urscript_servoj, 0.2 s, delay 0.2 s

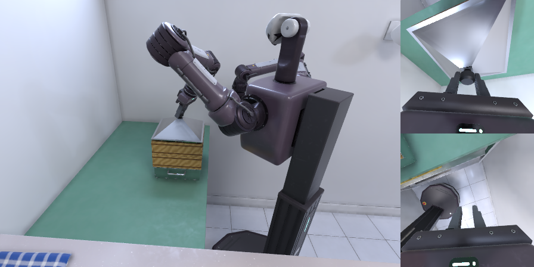R joints 120 53 -120 121 -76 11 125, 413 -225 169, 1 0 -100, 49 -87 0, 24. L joints 146 33 -122 127 -73 13 18, 451 162 302, 41 16 -90, -36 93 0, 33. Torso joints 728. Base. Camera -313 749 715, 64 -61 -47, -67 -74 3
servoj([2.0875, 0.9262, -2.0955, 2.1086, -1.3238, 0.2007, 2.1829]) # right
rq_move(200) # right
servoj([2.5480, 0.5696, -2.1249, 2.2234, -1.2763, 0.2213, 0.3074]) # left
rq_move(177) # left
set_torso([0.728])
set_base([0.000, 0.000, 0.0000])

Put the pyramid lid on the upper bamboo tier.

servoj([2.5270, 0.5674, -2.1329, 2.2308, -1.2678, 0.1943, 0.3188]) # left
rq_move(201) # left
set_base([0.000, 0.000, 0.0002])
